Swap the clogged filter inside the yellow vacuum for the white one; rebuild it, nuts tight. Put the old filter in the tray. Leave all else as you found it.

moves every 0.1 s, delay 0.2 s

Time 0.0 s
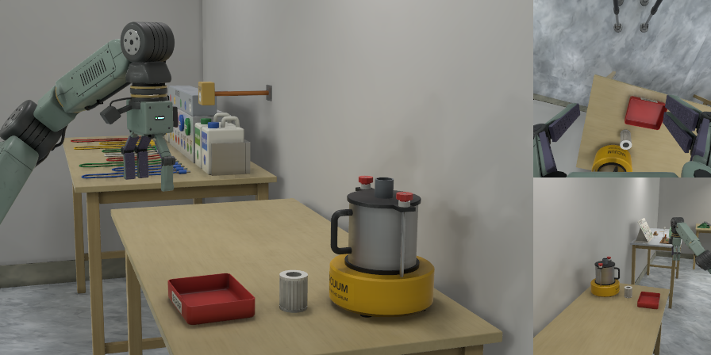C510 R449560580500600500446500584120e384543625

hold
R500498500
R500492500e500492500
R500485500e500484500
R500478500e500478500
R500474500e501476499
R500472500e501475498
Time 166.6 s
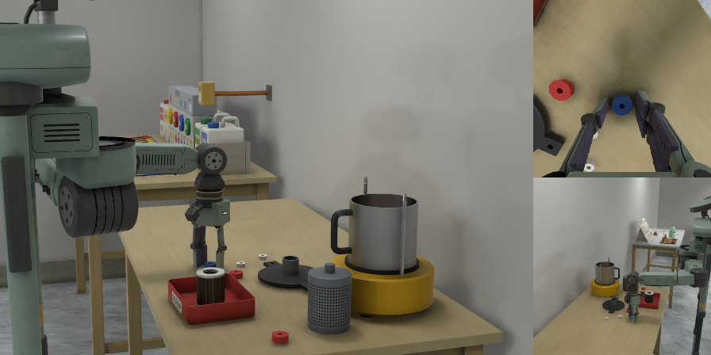C510 R466629692500600500414500550044e386562651

hold
hold
hold
hold
hold
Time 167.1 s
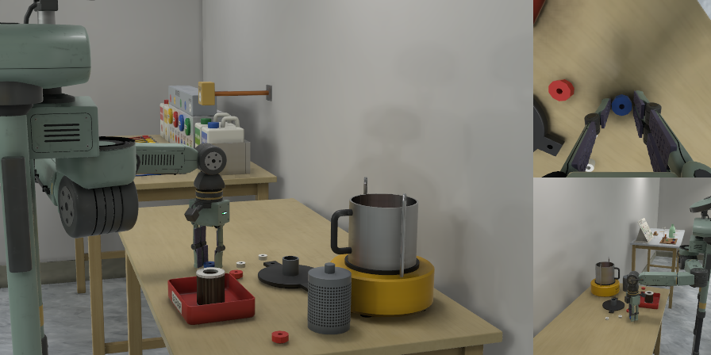C510 R465628692500600500414500550033e385561651

hold
hold
R500494500500498500500
R501486499500494500500
R505472497501481500500
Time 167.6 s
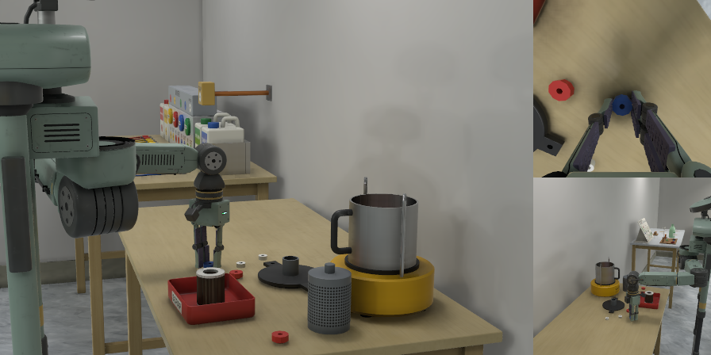C510 R465628692500600500413500549029e386561651

R511463493500466500500
R523461486500455500500
R534463480500449500500
R541468476500448500500
R543470474500447500500
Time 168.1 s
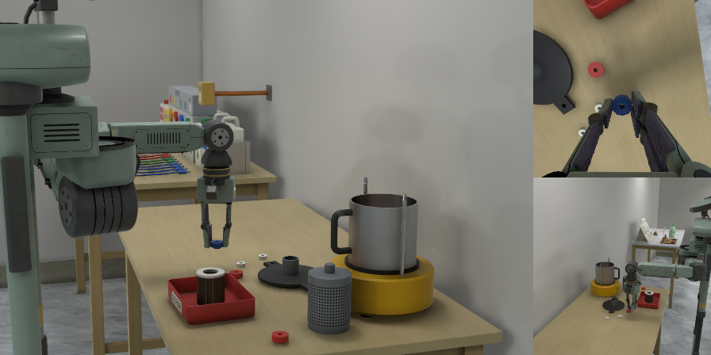C510 R472613688500600500400500500029e388553651

R542472475500448499500
R543472474500447499500
R542473475499448499500
R543472474500446500500e537484503
R542472475500447500500e537491503
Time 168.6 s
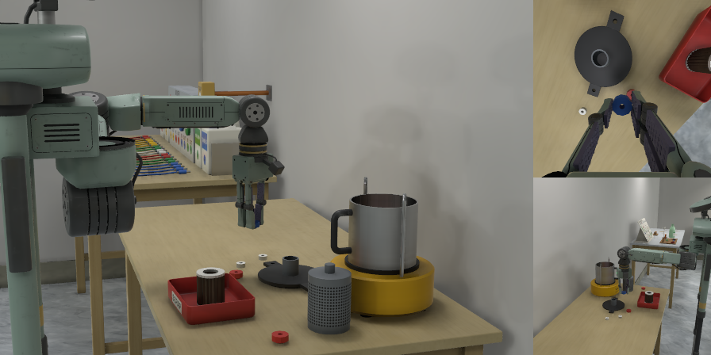C510 R494597675500600500440500420029e404539654

R542472474500447500500e539494503
R542472475500448500500e540490499
R543472475500448500500e542492498
R544472474500447499500e543487493
R544472474501446499500e544490492
